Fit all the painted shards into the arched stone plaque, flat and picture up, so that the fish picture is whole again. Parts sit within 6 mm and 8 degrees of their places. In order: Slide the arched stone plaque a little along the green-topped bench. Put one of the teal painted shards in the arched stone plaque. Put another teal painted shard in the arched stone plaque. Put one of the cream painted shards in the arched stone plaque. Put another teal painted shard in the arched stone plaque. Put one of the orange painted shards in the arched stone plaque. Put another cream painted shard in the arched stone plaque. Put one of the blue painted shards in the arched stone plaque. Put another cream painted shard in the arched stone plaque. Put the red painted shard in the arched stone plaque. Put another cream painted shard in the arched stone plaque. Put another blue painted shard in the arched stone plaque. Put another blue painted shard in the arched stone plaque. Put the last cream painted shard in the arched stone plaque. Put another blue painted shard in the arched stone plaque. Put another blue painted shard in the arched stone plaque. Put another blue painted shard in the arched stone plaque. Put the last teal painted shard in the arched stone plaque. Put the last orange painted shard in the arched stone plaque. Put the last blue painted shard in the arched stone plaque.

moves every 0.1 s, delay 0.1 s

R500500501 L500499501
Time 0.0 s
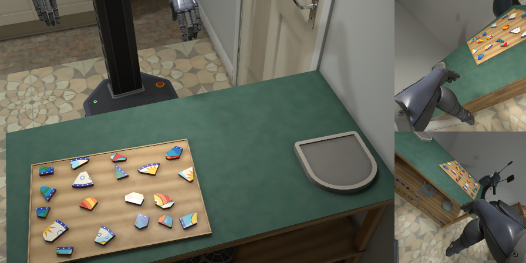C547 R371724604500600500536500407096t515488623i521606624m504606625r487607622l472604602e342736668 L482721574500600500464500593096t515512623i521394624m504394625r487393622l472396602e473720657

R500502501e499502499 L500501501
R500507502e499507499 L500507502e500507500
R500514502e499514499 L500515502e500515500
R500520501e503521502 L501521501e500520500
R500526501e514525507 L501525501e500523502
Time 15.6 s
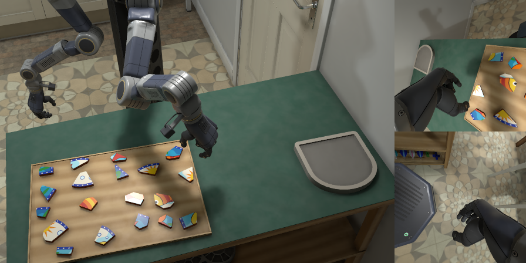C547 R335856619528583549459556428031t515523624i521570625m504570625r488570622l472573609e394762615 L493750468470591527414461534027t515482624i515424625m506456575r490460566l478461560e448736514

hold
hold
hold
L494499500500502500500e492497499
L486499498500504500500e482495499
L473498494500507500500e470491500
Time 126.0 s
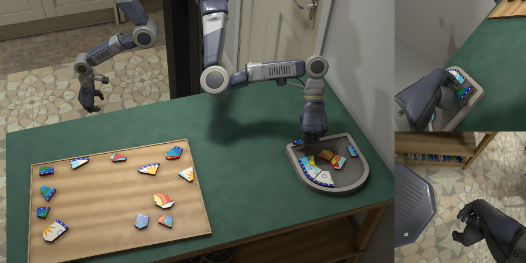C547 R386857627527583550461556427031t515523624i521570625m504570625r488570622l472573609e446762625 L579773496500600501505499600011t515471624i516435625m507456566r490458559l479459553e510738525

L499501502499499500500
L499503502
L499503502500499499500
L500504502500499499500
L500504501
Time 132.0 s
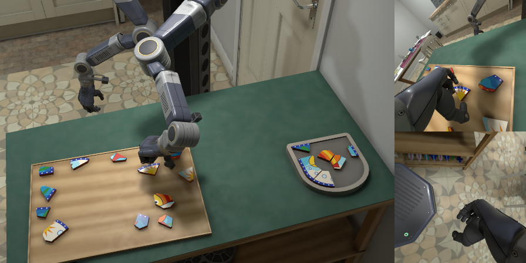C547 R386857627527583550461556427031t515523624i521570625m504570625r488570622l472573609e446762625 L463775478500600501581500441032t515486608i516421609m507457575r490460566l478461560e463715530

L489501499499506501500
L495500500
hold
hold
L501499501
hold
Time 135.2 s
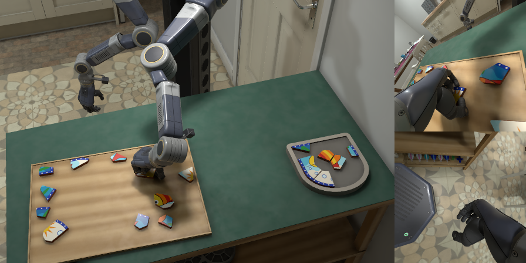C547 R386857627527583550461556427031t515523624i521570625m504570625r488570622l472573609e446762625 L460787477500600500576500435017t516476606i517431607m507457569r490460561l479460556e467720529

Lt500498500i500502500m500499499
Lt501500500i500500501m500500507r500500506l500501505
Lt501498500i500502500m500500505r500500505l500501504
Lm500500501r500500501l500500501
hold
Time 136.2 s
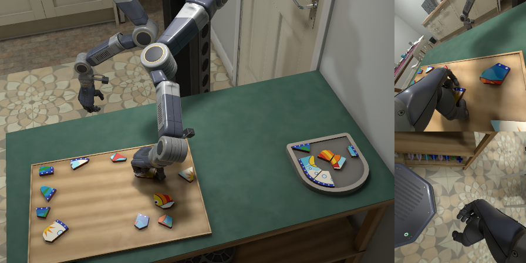C547 R386857627527583550461556427031t515523624i521570625m504570625r488570622l472573609e446762625 L460786477500600500576500435025t516481608i516425608m507456573r490459564l478461558e467720529

L500501501t499506501i499494501
Lt499505501
L500501501t500504500
L501498501
L501493500t501502500
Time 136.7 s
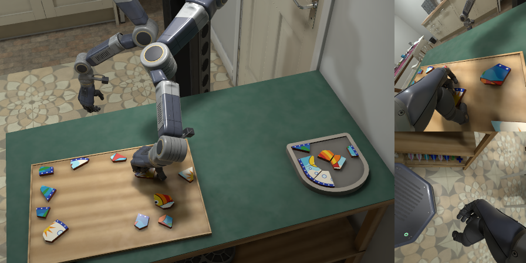C547 R386857628527583550461556427031t515523624i521570625m504570625r488570622l472573609e446762625 L459786477500600500576500435035t515488608i515418609m507456574r490459566l478461560e467720529

L500485501t501499500i500501500
L500480502t500497500i500503500
L500480501t500497500e495488500
L500484501
L500490501
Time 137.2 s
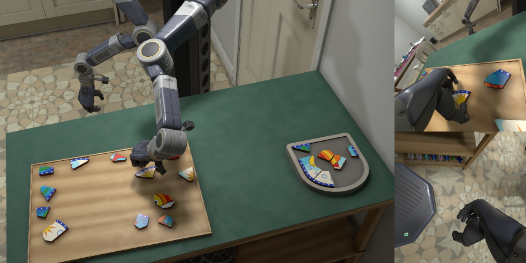C547 R386857628527583550461556427031t515523624i521570625m504570625r488570622l472573609e446762625 L459778477500600500576500435033t515486608i515420609m507456574r490459566l478461560e465717529

L501496501
L501498501
hold
hold
L500495501
L500491501
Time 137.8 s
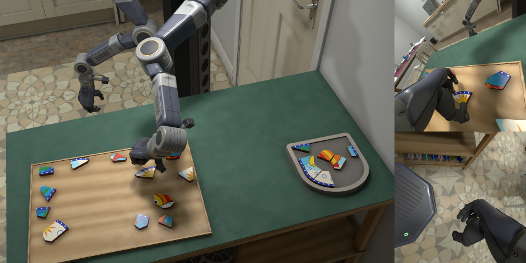C547 R386857627527583550461556427031t515523624i521570625m504570625r488570622l472573609e446762625 L460776477500600500576500435032t515486608i515420609m507456574r490459566l478461560e464715529

L500491501
L500494501
hold
hold
hold
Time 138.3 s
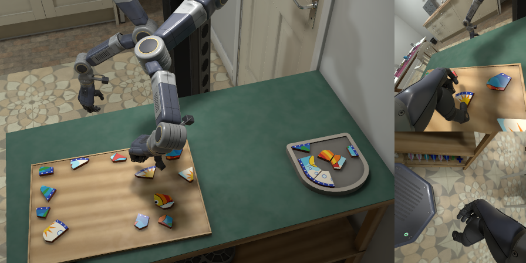C547 R386857627527583550461556427031t515523624i521570625m504570625r488570622l472573609e446762625 L459773477500600500576500435032t515486608i515420609m507456574r490459566l478461560e464714529

Lt501500501i500499501
Lt501504508i499494509
Lt503513514i499484515
Lt500521513i500480512
Lt497521507i501485505
Lt500513501i501493500
Lt499505499i500497499
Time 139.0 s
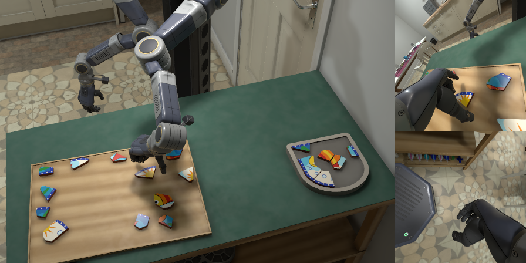C547 R386857627527583550461556427031t515523624i521570625m504570625r488570622l472573609e446762625 L459773477500600500576500435068t515509624i515397624m507456574r490459566l478461560e464714529

Lt500502499i500498499
Lt499501500
hold
hold
hold
L502499501499503500500t500489501i500513502
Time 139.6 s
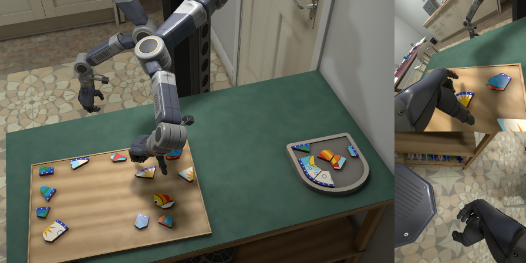C547 R386857627527583550461556427031t515523624i521570625m504570625r488570622l472573609e446762625 L459773477500600500576500435072t515512623i515395623m507456574r490459566l478461560e464714529

L505499501498507501500t500484501i500519502
L509499501497514503500t500486500i500516501
L512500501496521505500t500488500i500512500
L514500501496525506500t500491500i500506500e510498493
L515499501496527506500t500493500i500505500r500500499l501500499e509489489
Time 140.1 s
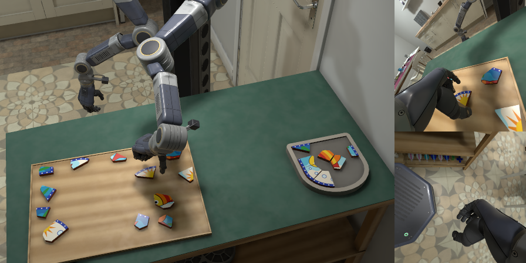C547 R386857627527583550461556427031t515523624i521570625m504570625r488570622l472573609e446762625 L463773476495600496562500421044t515495624i515415625m507456574r490459566l478461560e466715528

L515498500497527506500t500497500i500503500r500501500l501500500e510484489
L513499500497524506500t500496500i500504500e509485490
L508500500499515504500t500496500r500500501e508490494
L503499500500506501500t500500501i500501500
Lt500496500i500505500r500500499l500500499
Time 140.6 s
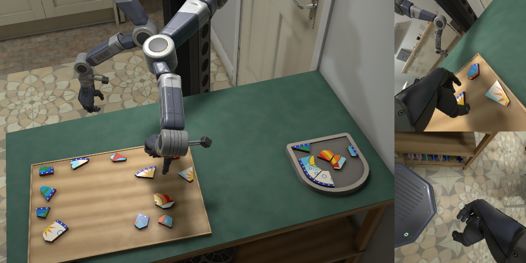C547 R386857627527583550461556427031t515523624i521570625m504570625r488570622l472573609e446762625 L469773476483598496523500403033t515486624i515421625m507456574r490460566l479461559e470709524

Lt500498500i500501500r499500500l500501500
Lt500496500i500504500r500500499
Lt499500500i500498500r500500501l500500501
hold
L500498501t500501500
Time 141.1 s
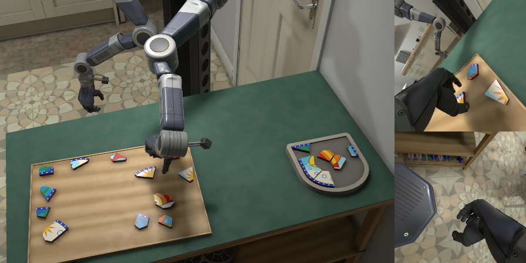C547 R386857627527583550461556427031t515523624i521570625m504570625r488570622l472573609e446762625 L469773476483598496522500402028t515484625i515424625m507456574r490460566l479461560e470708523

L500496501500498500500
L500494500499494500500
L500493498499490500500
L500494496499486499500
L500496495499484499500e499492499
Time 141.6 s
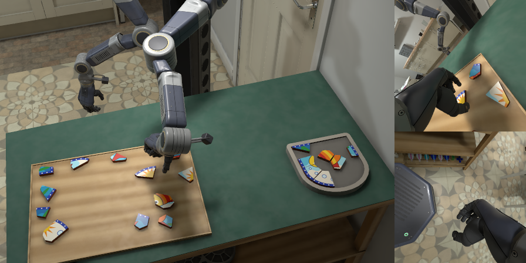C547 R386857627527583550461556427031t515523624i521570625m504570625r488570622l472573609e446762625 L469771475484599494533499405030t515484625i515422625m507456574r490460567l479461560e469707524

L500497495499483499500
L500498495499482498500
L500498495499482498500
L499497495499482498500
L499497495499481499500
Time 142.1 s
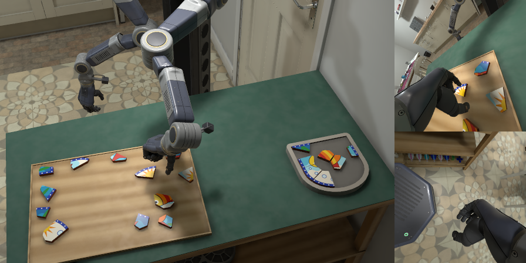C547 R386857627527583550461556427031t515523624i521570625m504570625r488570622l472573609e446762625 L469770471490599488562496421030t515484625i515422625m507456574r490460567l479461560e468704524

L500498495499481499500
L500498494499482498500
L500498494499482498500e495493502
L499498494500482498500
L499498495500482498500
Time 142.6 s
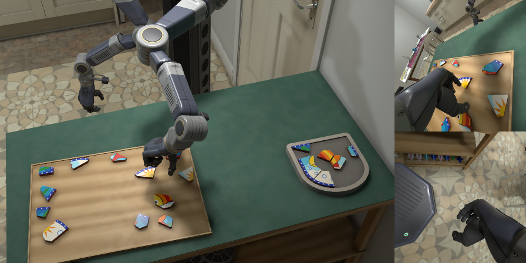C547 R386857627527583550461556427031t515523624i521570625m504570625r488570622l472573609e446762625 L469769467498599485585493448030t515484625i515422625m507456574r490460567l479461560e464702526

L499498495500483498500
L500498494500483498500
L500498494500484498500
L500498495499484499500
L500497495500484499500e495495504
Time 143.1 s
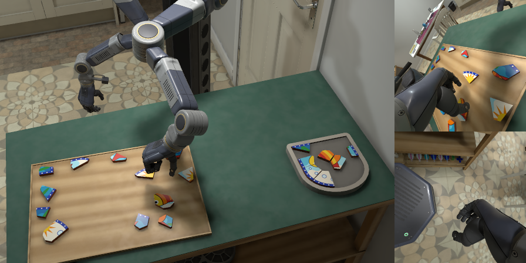C547 R386857627527583550461556427031t515523624i521570625m504570625r488570622l472573609e446762625 L469768464507599486597490477030t515484625i515422625m507456574r490460567l479461560e461700528

L499497495500484498500e495494503
L499498494500484498500
L500499495501483499500
L500498494501484499500
L500498494500484498500
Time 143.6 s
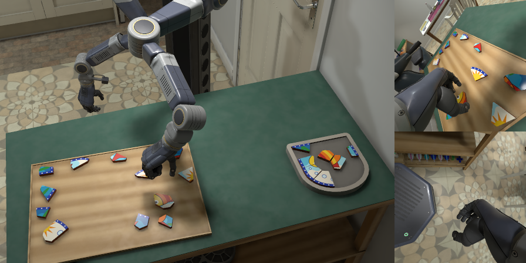C547 R386857627527583550461556427031t515523624i521570625m504570625r488570622l472573609e446762625 L469768460513599490599488508030t515484625i515422625m507456574r490460567l479461560e458698531

L500498494500484498500
L500498495501484499500
L500498495501484499500e497497502
L500498494501483499500
L500498494501483499500
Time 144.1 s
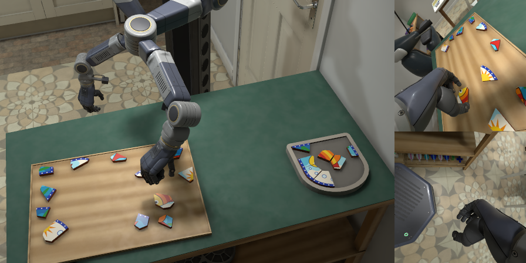C547 R386857627527583550461556427031t515523624i521570625m504570625r488570622l472573609e446762625 L469767457518598497592485537030t515484625i515422625m507456574r490460567l479461560e456698533

L500497494501484499500
L500498494501484499500
L500498494501484499500
L501498494501484499500e499500501
L501498494501484499500e499499501
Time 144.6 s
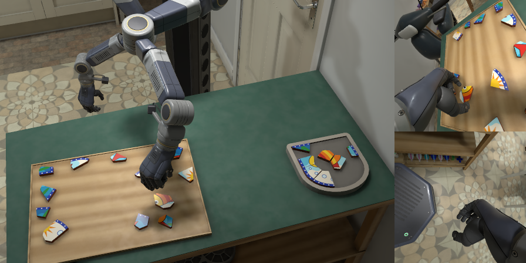C547 R386857627527583550461556427031t515523624i521570625m504570625r488570622l472573609e447762625 L469766453519598505575482563030t515484625i515422625m507456574r490460567l479461560e454699535

L500498495501485499500
L500499496501486500500
L500498497501490500500
L501499498501494500500
L501499499500497500500
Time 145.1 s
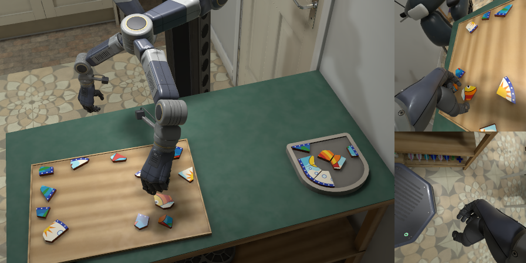C547 R386857627527583550461556427031t515523624i521570625m504570625r488570622l472573609e446762625 L469766451518598512558480579030t515484625i515422625m507456574r490460567l479461560e453699535

hold
hold
hold
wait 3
Le500505501
Le501518501
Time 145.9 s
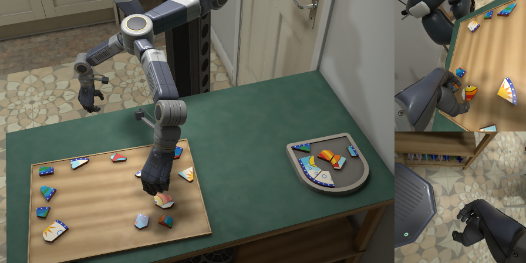C547 R386857627527583550461556427031t515523624i521570625m504570625r488570622l472573609e446762625 L469766450518598512557480580030t515484625i515422625m507456574r490460567l479461560e453699535

Le502528503
Le505531502
Le508532501
L501499501500499500500e510530500
Le511528501
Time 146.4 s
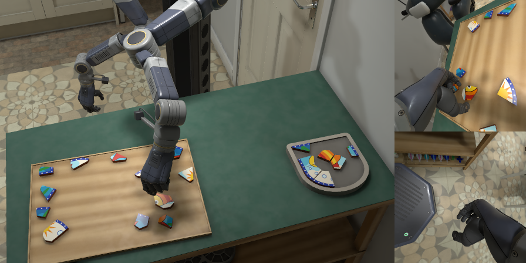C547 R386857627527583550461556427031t515523624i521570625m504570625r488570622l472573609e446762625 L469766450518598512557480580030t515484625i515422625m507456574r490460567l479461560e455713536

Le514526499
Le516525498
Le517524498
Le519522497
Le520520497
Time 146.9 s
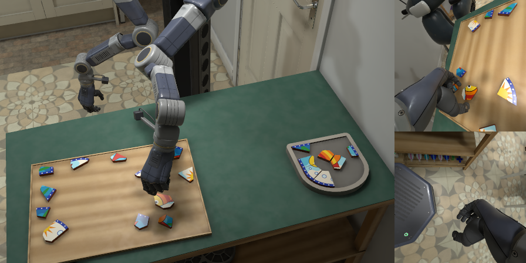C547 R386857627527583550461556427031t515523624i521570625m504570625r488570622l472573609e446762625 L469765451518598512556480580030t515484625i515422625m507456574r490460567l479461560e462727536

Le521518497
Le522517496
Le523515496
Le523513495
Le523510495
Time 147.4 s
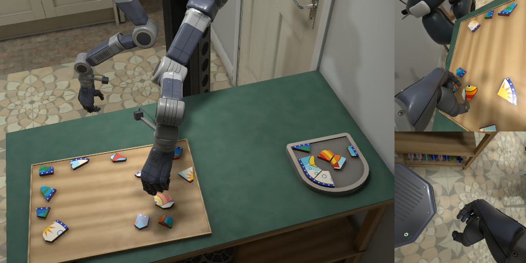C547 R386857627527583550461556427031t515523624i521570625m504570625r488570622l472573609e446762625 L469766451518598512556480580030t515484625i515422625m507456574r490460567l479461560e474737535

Le524509495
Le524507495
Le524506494
Le524504494
Le524502494
